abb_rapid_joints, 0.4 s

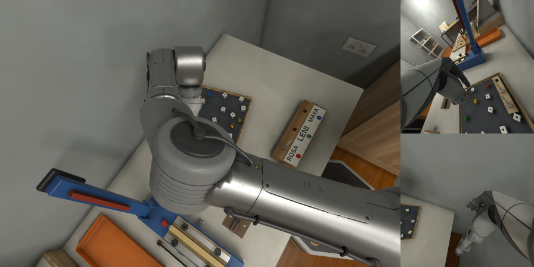R joints 108 49 -65 87 -100 92 -118, 624 -41 461, 0 0 -100, 100 0 0, 104, tips 9 -10 133, 25 112 135, 7 113 135, -11 113 131. L joints 97 58 -115 76 -79 102 -22, 584 388 159, -7 6 -100, 63 -77 -8, 6, tips 16 -35 135, 17 -66 136, 7 -48 80, -11 -43 72. Torso joints 708. Camera 331 442 778, 34 -12 -93, -63 -77 -13
T_ROB_R: MoveAbsJ [107.7,48.7,-64.8,87.5,-100.0,92.1,-118.3], vmax, fine, tool0;
T_ROB_R: g_MoveTo 103.7;
T_ROB_R: Set_thumb [8.8,-10.0,133.1];
T_ROB_R: Set_index [24.9,112.3,134.9];
T_ROB_R: Set_middle [6.5,112.7,135.3];
T_ROB_R: Set_ring [-11.4,113.1,131.3];
T_ROB_L: MoveAbsJ [96.7,57.8,-114.6,75.9,-79.4,102.0,-22.5], vmax, fine, tool0;
T_ROB_L: g_MoveTo 6.1;
T_ROB_L: Set_thumb [15.9,-34.7,134.5];
T_ROB_L: Set_index [16.9,-66.4,135.6];
T_ROB_L: Set_middle [6.9,-47.5,80.2];
T_ROB_L: Set_ring [-11.0,-43.0,71.6];
Set_torso [708.2];

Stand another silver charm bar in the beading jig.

T_ROB_R: Set_index [24.9,112.2,134.9];
T_ROB_L: MoveAbsJ [92.4,55.4,-115.5,66.2,-87.0,95.5,-36.5], vmax, fine, tool0;
T_ROB_L: g_MoveTo 6.3;
T_ROB_L: Set_thumb [15.9,-35.3,134.5];
T_ROB_L: Set_index [16.9,-67.0,135.6];
